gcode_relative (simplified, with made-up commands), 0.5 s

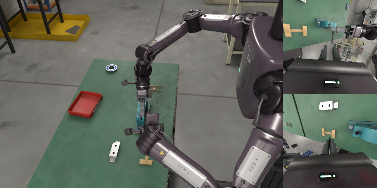R 521 -81 171, -4 51 -86, 7 -86 -51, 5. L 458 37 241, 8 -81 -58, 3 -58 81, 18. Base. Camera 352 802 1076, 14 -74 -66, -99 -15 -4

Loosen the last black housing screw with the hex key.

T1 G91 G1 X-3.5 Y28.7 Z3.1 A3.0 B8.4 C-12.2 S0.4
T2 G91 G1 X0.0 Y0.3 Z0.0
